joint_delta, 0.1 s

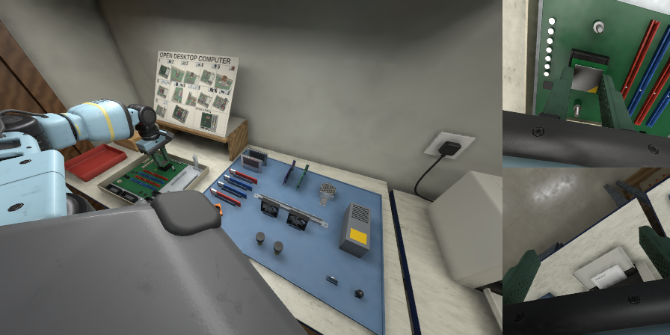R joints 28 117 38 114 -49 108 -140, 331 -374 400, 0 0 -100, 0 100 0, 110. L joints 115 105 -100 79 94 -76 87, 263 742 50, 1 -1 -100, -91 -41 0, 29. Torso joints 379. Base. Head 49 41. Camera 180 63 509, 49 56 -66, 75 -66 0

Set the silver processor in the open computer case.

L498500496499502506499471 B500500500 E499500
